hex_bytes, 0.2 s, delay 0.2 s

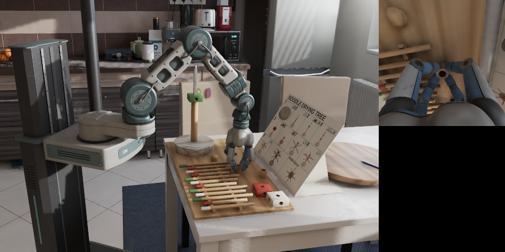R 201 644 1346, 1 100 0, 72 -1 -69, 24, tips 0 -20 156, 22 0 157, 0 23 157, -21 0 157. Base. Camera 1439, 0 34 94, 100 -1 0

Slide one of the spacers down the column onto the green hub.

7F780075C800800800F19800800800800800800800800800800800800800800800
